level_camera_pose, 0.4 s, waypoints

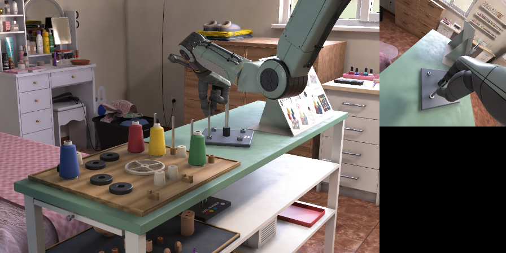R 68 351 1599, -6 99 11, 69 -4 72, 0, tips 20 45 148, 22 67 150, 8 54 76, -13 52 68. Base. Camera 464, 0 25 97, 100 -1 0
R517588650494599511569496572000t500500500i500500500m500500500r500500500 B500500500

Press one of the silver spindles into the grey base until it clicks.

R517589650494599511569496573001t503515495i503485495
